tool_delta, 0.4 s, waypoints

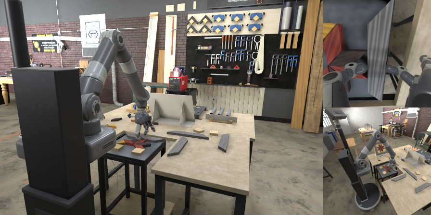R -120 523 1318, 2 100 5, 38 -5 92, 48, tips 0 -37 158, 30 115 164, 0 34 160, -30 117 164. Base. Camera 543, 0 24 97, 100 -1 0

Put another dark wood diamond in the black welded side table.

R500501490500500500507t500497505i500509494m500504506r500508493
